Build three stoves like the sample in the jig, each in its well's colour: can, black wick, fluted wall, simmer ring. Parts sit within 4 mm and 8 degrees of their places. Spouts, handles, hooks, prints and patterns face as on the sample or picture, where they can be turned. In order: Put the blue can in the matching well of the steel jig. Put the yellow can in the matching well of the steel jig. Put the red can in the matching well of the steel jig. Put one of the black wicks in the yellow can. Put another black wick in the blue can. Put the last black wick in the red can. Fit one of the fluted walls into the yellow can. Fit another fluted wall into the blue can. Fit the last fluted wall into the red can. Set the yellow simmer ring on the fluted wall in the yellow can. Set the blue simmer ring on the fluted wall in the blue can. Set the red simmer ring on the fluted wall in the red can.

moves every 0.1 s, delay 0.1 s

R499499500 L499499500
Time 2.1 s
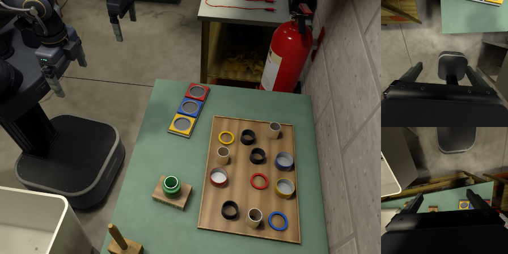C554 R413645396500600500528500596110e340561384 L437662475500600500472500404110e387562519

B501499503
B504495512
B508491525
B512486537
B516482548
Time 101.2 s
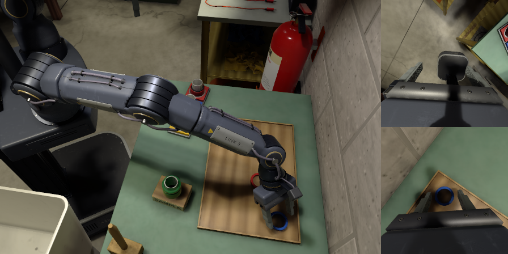C554 R556711322525587457414500449065e472624358 L437662510500600500543500410110e371562510

R499504501
R499510502
R499512501
R499510501
R499505500500500499500
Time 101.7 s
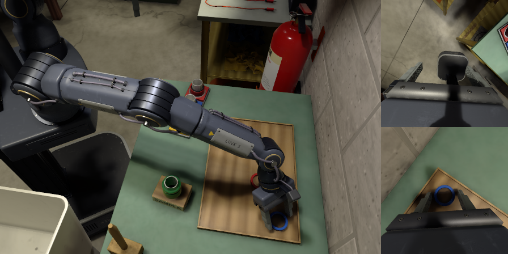C554 R556715322525587457414500449065e473627358 L438662510500600500543500410110e371562510

hold
hold
R499498501500500500486
hold
hold
R499499500
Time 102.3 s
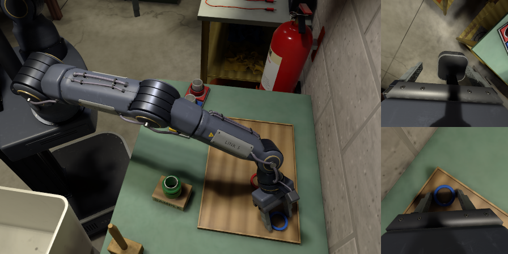C554 R556716322526587457414500449062e473627358 L437662510500600500543500410110e371562510

R499497500
R499490501
R498479503
R493466510
R487459519
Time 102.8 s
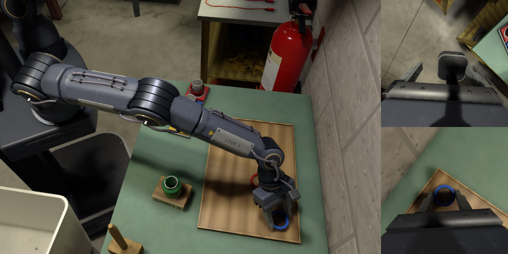C554 R556712322526587457414500448054e472624358 L438662510500600500543500410110e371562510

R480462531
R475468539
R472477544
R471482546500500501500e488467516
R470487549
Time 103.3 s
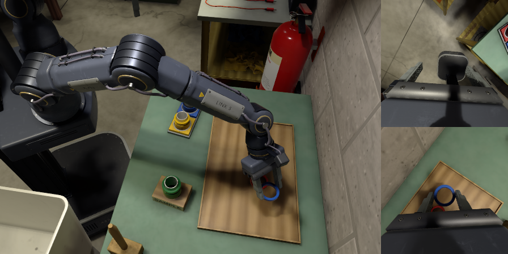C554 R545694341526587457414500448054e465597366 L437662510500600500543500410110e371562510

R470491548
R471494548
R470495549500499500500
R470497547
R469498549
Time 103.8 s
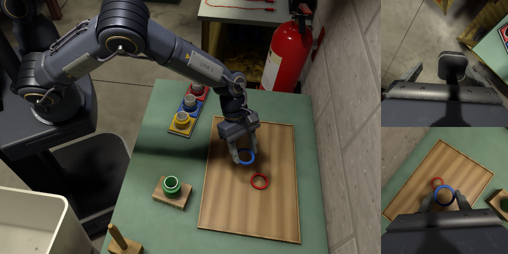C554 R530691367527586457415500447054e459585377 L437662510500600500543500410110e371562510

R471499548
R471499548
R470500548e497495519
R470501547500499500500
R471502547
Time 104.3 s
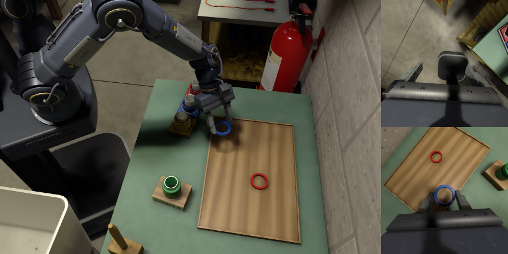C554 R515691392527586457415500447054e457581388 L437662510500600500543500410110e371562510

R470502548
R470503549
R470505548
R472507545
R475509541
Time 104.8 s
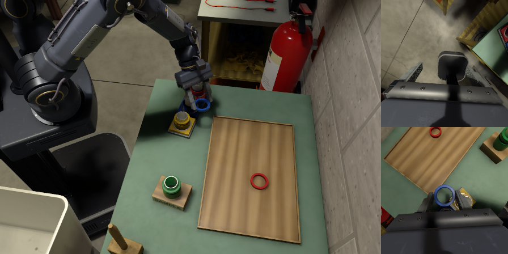C554 R501692415527586457415500447054e457581399 L437662510500600500543500410110e371562510

R481509531500499500500
R488509518
R494508509
R497506504501500500500
hold
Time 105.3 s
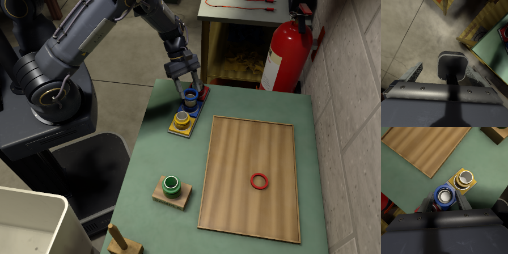C554 R493697430527586457416500446054e457585410 L437662510500600500543500410110e371562510

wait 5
R499500499
hold
R500500499
R500500499
hold
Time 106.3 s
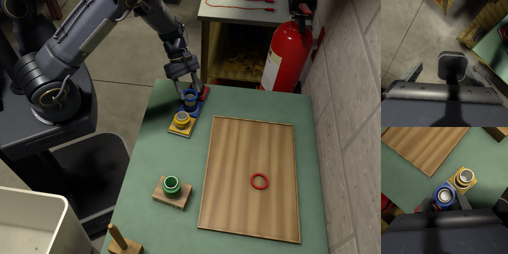C554 R493698430527587458416500446054e458585410 L437662510500600500543500410110e371562510

hold
R499503499
R499506500
R499509500
R499511500
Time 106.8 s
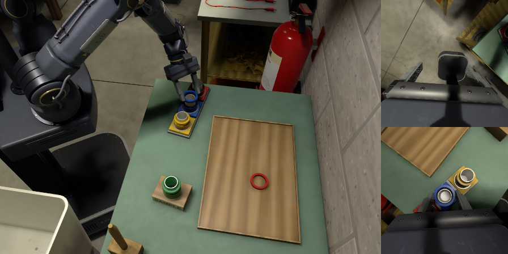C554 R493701430527586458416500446054e459587412 L437662510500600500543500410110e371562510

R499512499
R499511499
R499508500
R499505500
hold
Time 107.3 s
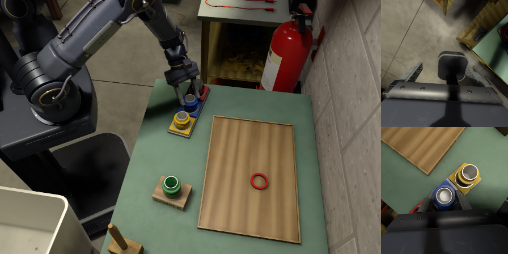C554 R493706430527586458416500446054e460590414 L437662510500600500543500410110e371562510

hold
hold
R500500500500500500511
hold
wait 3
R499499499
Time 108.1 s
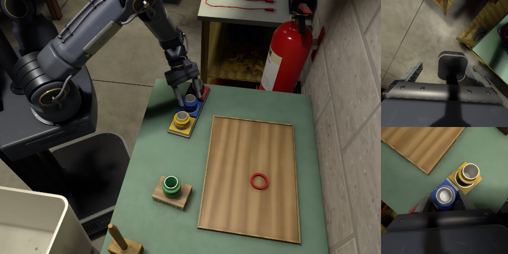C554 R493706430527586458416500446065e461590414 L437662510500600500543500410110e371562510

R499494499e501498495
R499484499
R505477492
R516474477
R526478463
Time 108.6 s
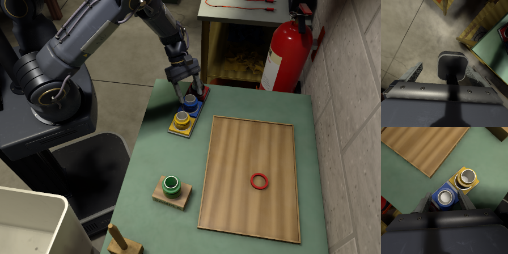C554 R495699427527586458416500446065e459587410 L437662510500600500543500410110e371562510

R530486456
R533492453
R534495454
R535496452
R533497453
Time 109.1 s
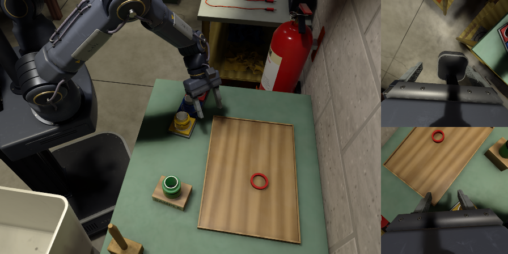C554 R512694404527587458416500446065e459583395 L437662510500600500543500410110e371562510

R533499453
R534500453
R534501453
R534503452500500500500
R533507454e512521477
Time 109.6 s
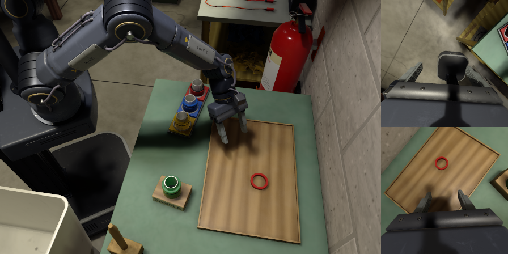C554 R529694379527587458416500446065e462587383 L437662510500600500543500410110e371562510

R533511454
R530517457
R526523463
R520526471
R511524485
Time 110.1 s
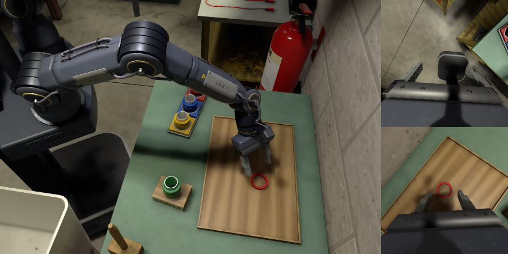C554 R546705355526587458416499446065e470604371 L438662510500600500543500410110e371562510

R504518494
R501511499
R500505500
hold
hold
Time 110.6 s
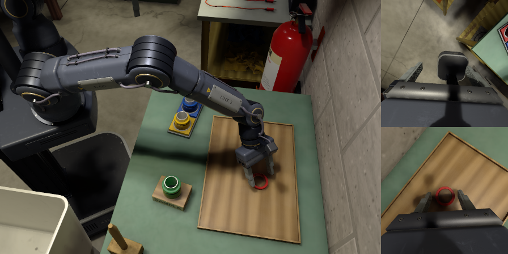C554 R548711353527587458416500446065e472609371 L437662510500600500543500410110e371562510

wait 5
R498498501
hold
hold
R499499501
hold
R499500501
R499504500
